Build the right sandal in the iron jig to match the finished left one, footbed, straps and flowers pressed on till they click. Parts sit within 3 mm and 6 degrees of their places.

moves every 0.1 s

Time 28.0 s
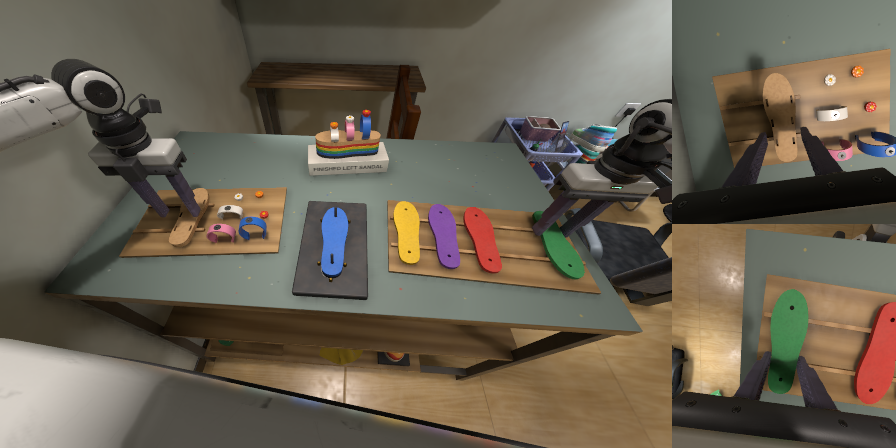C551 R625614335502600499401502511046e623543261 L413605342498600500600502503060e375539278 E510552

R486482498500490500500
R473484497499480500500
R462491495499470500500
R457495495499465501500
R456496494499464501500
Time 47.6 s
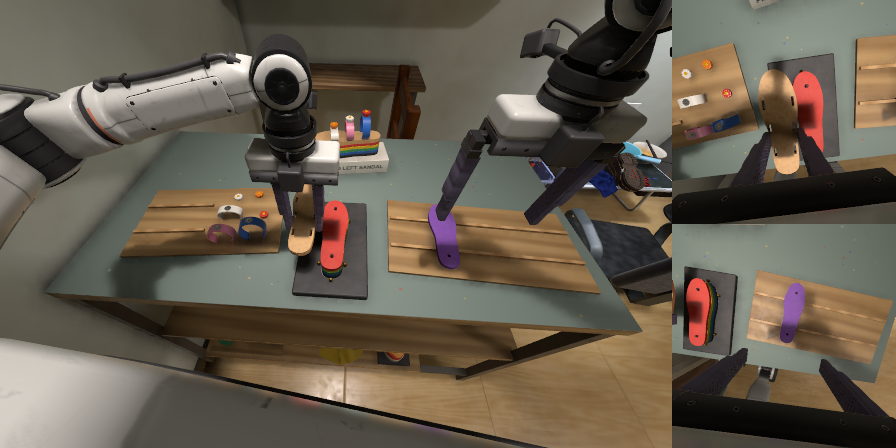C551 R561573313499600501600501494128e618523266 L487594324499600500600501494046e415539311 E510552

R509496499e503496495 L511515497
hold
L500501500
L500500500
hold
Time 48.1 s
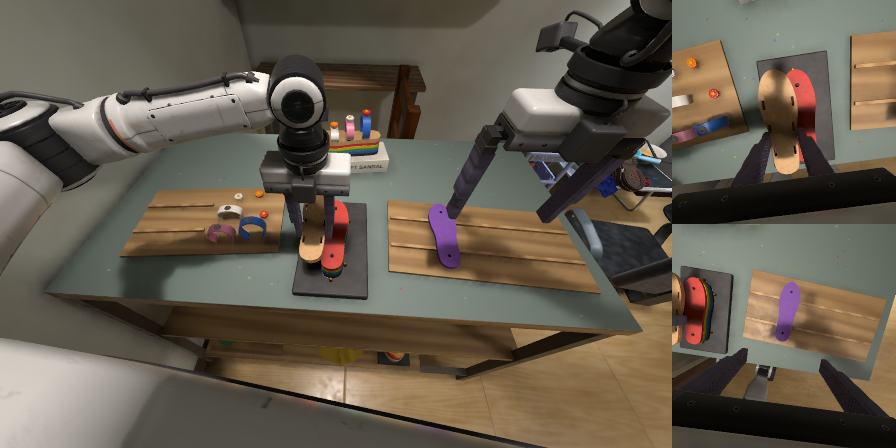C551 R563571312500600500600500494128e619521265 L490598323500600500600500494046e417541311 E510552

L504501500
L512501499
L518502499499499500500
L520502499
L516503499
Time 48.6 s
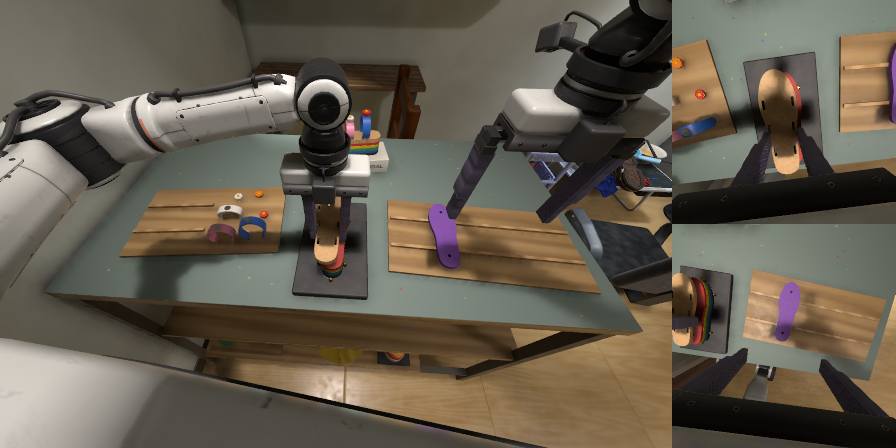C551 R563572312500600500600500494128e619521265 L498599323500600499600500495046e423541313 E510552

L509504500
L504505500
L501506500
L500507500
L500508500
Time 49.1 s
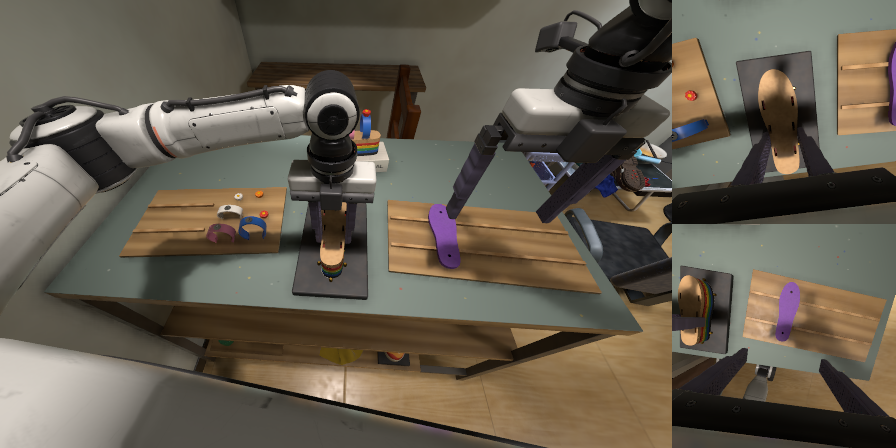C551 R563572312500600500600500494128e619521265 L500602323500600499600500495046e426543313 E510552

L500508500
L499511500
L499513500
hold
L499510500
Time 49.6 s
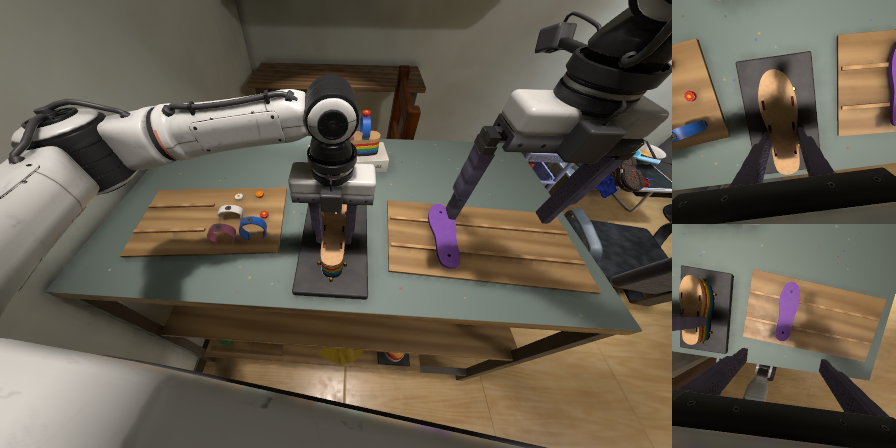C551 R563572312500600501600500494128e619522265 L500603324501600501600499495046e425544314 E510552

L499505500
L499501500
L499497500
L499496500
L500496500
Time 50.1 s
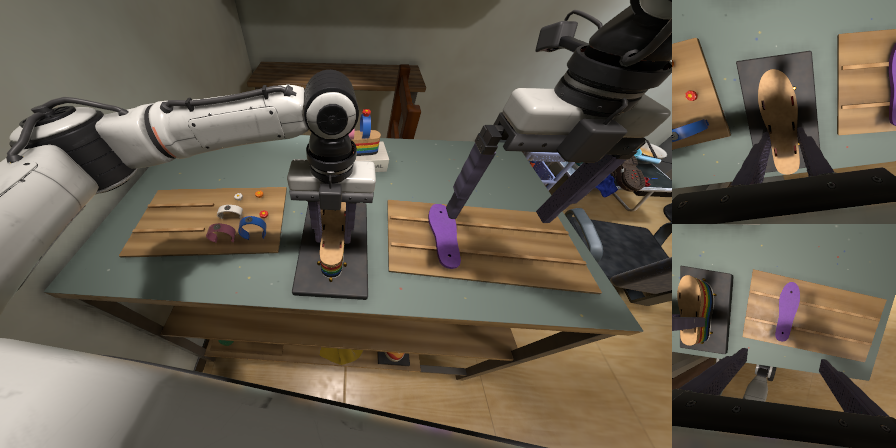C551 R563571312500600500600500494128e619521265 L500602323500600499600500495046e425543313 E510552

hold
hold
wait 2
L500502500
L500504500500500500515
hold
